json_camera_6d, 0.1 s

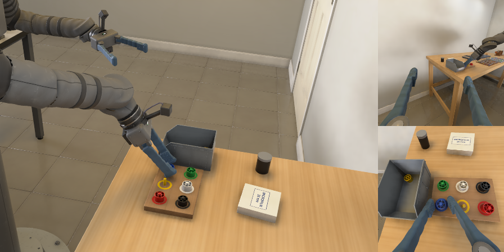R -54 105 1079, 51 72 47, 5 52 -85, 35. L -206 -251 1409, 73 46 -51, -68 43 -59, 124. Camera 690, 8 -85 -52
{"right": {"position": [-0.054, 0.105, 1.079], "rotation": [0.862, -0.453, -0.229, 0.048, 0.521, -0.852], "gripper": 0.035}, "left": {"position": [-0.206, -0.251, 1.409], "rotation": [0.052, -0.775, -0.630, -0.682, 0.433, -0.589], "gripper": 0.124}}

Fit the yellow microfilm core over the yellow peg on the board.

{"right": {"position": [-0.054, 0.092, 1.071], "rotation": [0.862, -0.453, -0.229, 0.047, 0.521, -0.852], "gripper": 0.035}, "left": {"position": [-0.206, -0.251, 1.409], "rotation": [0.052, -0.775, -0.630, -0.682, 0.433, -0.589], "gripper": 0.124}}
